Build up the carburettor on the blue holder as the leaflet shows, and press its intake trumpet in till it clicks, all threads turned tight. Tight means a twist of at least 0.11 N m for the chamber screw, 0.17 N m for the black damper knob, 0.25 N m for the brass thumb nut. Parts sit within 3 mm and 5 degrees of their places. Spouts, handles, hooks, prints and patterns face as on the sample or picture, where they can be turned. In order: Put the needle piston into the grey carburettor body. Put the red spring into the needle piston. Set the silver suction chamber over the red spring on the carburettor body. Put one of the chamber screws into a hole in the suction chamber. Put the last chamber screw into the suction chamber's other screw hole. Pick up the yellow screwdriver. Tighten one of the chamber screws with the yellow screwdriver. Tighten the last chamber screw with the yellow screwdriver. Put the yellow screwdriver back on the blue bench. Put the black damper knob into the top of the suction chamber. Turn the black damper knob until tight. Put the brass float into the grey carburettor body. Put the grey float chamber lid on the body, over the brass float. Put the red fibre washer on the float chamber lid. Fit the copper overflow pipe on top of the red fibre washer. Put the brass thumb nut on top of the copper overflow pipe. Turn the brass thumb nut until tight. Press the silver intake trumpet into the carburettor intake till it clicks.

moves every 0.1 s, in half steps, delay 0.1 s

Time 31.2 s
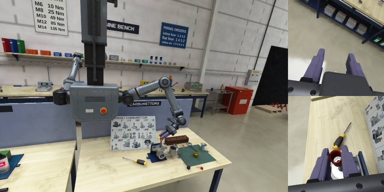C515 R546650495424559474468501595025e546543537 L297542673463566566580486558047e325571575

hold
hold
R500506500
R500512500
R500514500
R500516500
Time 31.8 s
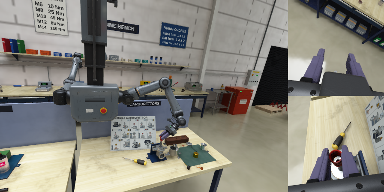C515 R546652495424559474468500595025e547544537 L297542673463566566580486558047e325571575

R500524500
R500532500
R500542500
R500548500
R500544500
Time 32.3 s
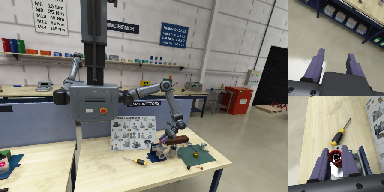C515 R546662495424559474468500595025e550552535 L297542673463566566580486558047e325571575

R500536500
R500522500
R500510500
hold
hold
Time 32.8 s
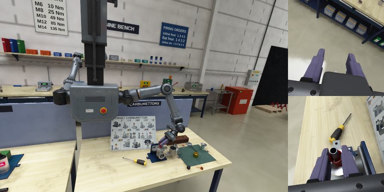C515 R547667495423559474468500595025e551556534 L297542673463566566580486558047e325571575

hold
R497506501500500500513
hold
hold
hold
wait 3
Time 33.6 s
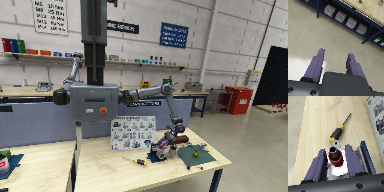C515 R546668495423559474468500595038e552556534 L297542673463566566580486558047e325571575

hold
hold
R500486500
R500466500
R502444501
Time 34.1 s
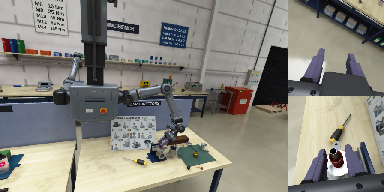C515 R546664495424559474468500595038e551553535 L297542673463566566580486558047e325571575

R503430502504498500506
R513428506522484502500
R523438512541468503500
R529458518553458503500e475458520
R533478519557452504500
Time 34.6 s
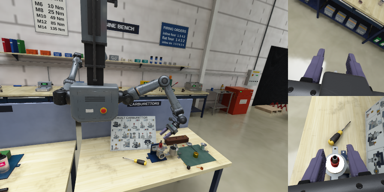C515 R551647498429565475449475582044e544538539 L297542673463566566580486558047e325571575

R533490519557448504500
R535498520557446504500
R534502522556444502500
R535504520553442499500
R536508521550442499500
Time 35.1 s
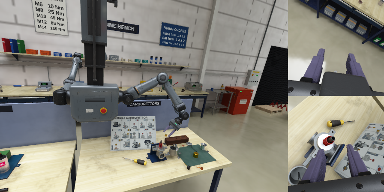C515 R560646503440577478420444523044e541535541 L297542673463566566580486558047e325571575

R536512521549440501500
R535516520548438500500
R535518520545436496500
R535522520543434497500
R534524522540434497500e507520519
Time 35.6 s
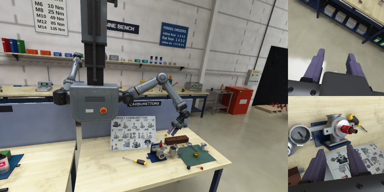C515 R570651509454587482428451450044e542537544 L297542673463566566580486558047e325571575

R534528522540432497500e507524519
R535530520537432495500e508524517
R535534520535430494500e508526517
R536536521533428493500
R535542520529428492500
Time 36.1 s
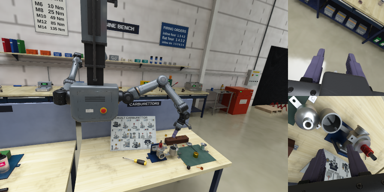C515 R580660515468594487479480404044e544544549 L297542673463566566580486558047e325571575

R535548520527428491500
R534558522524430492500
R530564517520438491500
R520556510513458494500
R510540506507478497500
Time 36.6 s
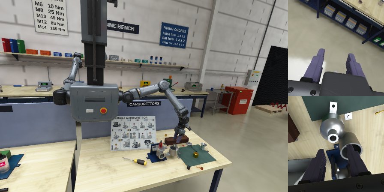C515 R588675519481598492535499406044e548556551 L297542673463566566580486558047e325571575

R505520503502492497500
R502506501501498498500
hold
hold
R499516502
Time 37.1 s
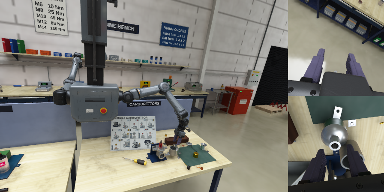C515 R589678520482598492539500408044e548558550 L297542673463566566580486558047e325571575

R501534503
R500542500
R500538500500500500460
R499526502500500500460
R500512500500500500460
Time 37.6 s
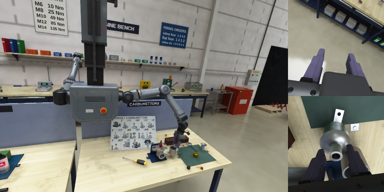C515 R589687520482598492539500408044e550564549 L297542673463566566580486558047e325571575

hold
R500500500500500500462
R500500500
hold
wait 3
R507488507
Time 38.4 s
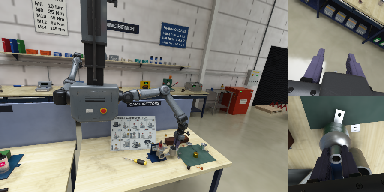C515 R589687520482598492539500408025e551565549 L297542673463566566580486558047e325571575

R515474514
R517454514
R512434508
R507412504
R508392505
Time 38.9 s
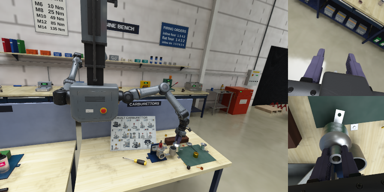C515 R592673523482598493539500408025e548555551 L297542673463566566580486558047e325571575

R504382505
R494382498499498502500
R470392481500492500500e459436523
R445408464500488500500
R423430450499484502500
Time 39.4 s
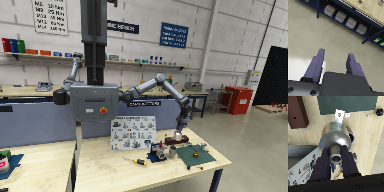C515 R584641518483598491545500411025e537536556 L297542673463566566580486558047e325571575

R411446443499482502500
R406452439499482502500
R405454437499482502500
R407460438501482503500
R414472442499482502500
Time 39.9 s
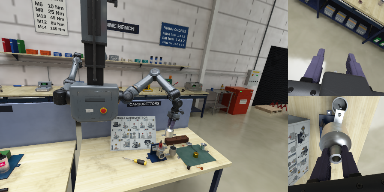C515 R560630503484598489559500419025e527530566 L297542673463566566580486558047e325571575

R430500453499484502500
R451530466499490502500e517528506
R473540480499496502500
R490534494499498502500
R498520499
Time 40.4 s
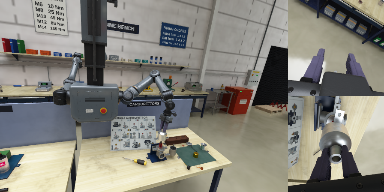C515 R548636496484598487565500424025e530535567 L297542673463566566580486558047e325571575

hold
hold
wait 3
R503498499
hold
hold
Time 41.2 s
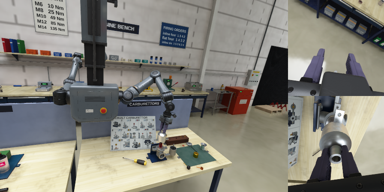C515 R549637496484598487565500424025e530536567 L297542673463566566580486558047e325571575

hold
R500502500
R500506500
R502512501
R502516501
R500526500
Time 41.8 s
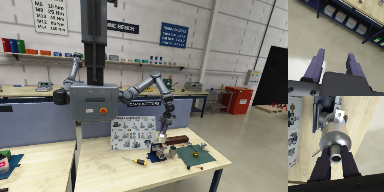C515 R549641496484598486565500424025e531537566 L297542673463566566580486558047e325571575

R500538500
R499550502
R500556500
R500552500
R500540500
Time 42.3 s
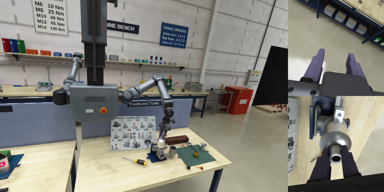C515 R549654496484598487565500424025e537543563 L297542673463566566580486558047e325571575

R502524501
R502510501
hold
hold
R500500500500500500513
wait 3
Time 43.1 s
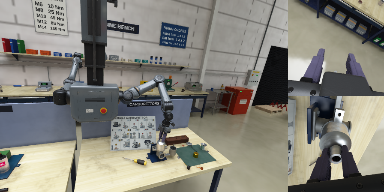C515 R549657496484598486565500424025e538544562 L297542673463566566580486558047e325571575

hold
hold
hold
hold
R500492500
R500482500
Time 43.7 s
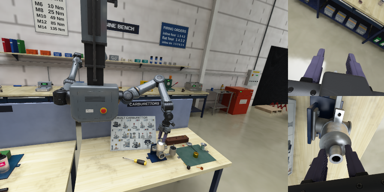C515 R549657496484598487565500424038e538544562 L297542673463566566580486558047e325571575

R500472500
R502466504501500498491
R519468519502502497500
R534476539503506495500
R559496564504510491500
